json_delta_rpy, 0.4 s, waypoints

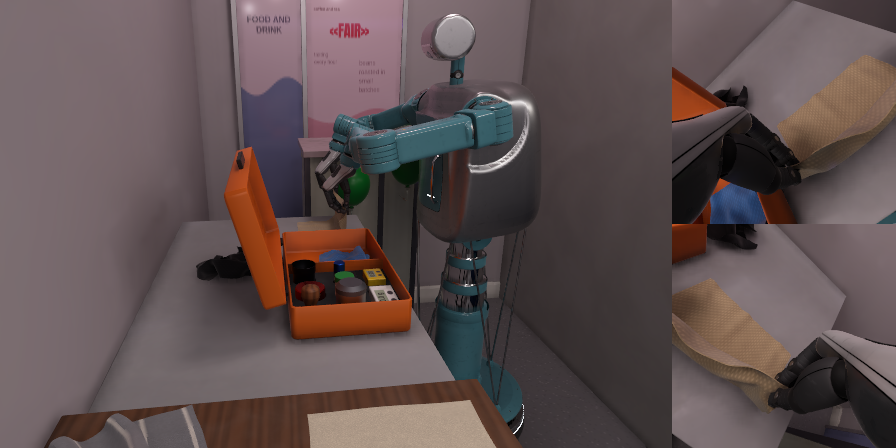R 398 -217 914, -28 3 -96, 96 0 -28, 0, tips 14 41 125, 22 50 126, 4 50 126. L 399 -8 914, -28 -3 -96, -96 0 28, 0, tips 15 -38 125, 22 -49 125, 5 -47 125. Base. Camera 621 1407 1340, -13 -94 -31, -99 14 0

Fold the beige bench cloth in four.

{"right": {"position": {"x": 24.3, "y": -1.8, "z": -14.5}, "rotation": {"roll": 0.0, "pitch": 6.4, "yaw": -0.4}, "thumb": {"thumb_x": 2.3, "thumb_y": 14.7, "thumb_z": -4.9}, "index": {"index_x": -1.4, "index_y": -9.4, "index_z": -3.6}, "middle": {"middle_x": 0.3, "middle_y": -4.4, "middle_z": -2.1}}, "left": {"position": {"x": 27.7, "y": 2.8, "z": -14.8}, "rotation": {"roll": 0.0, "pitch": 6.1, "yaw": -0.4}, "thumb": {"thumb_x": 1.0, "thumb_y": -14.2, "thumb_z": -4.7}, "index": {"index_x": -1.6, "index_y": 8.3, "index_z": -3.7}, "middle": {"middle_x": 0.1, "middle_y": 3.7, "middle_z": -1.9}}}
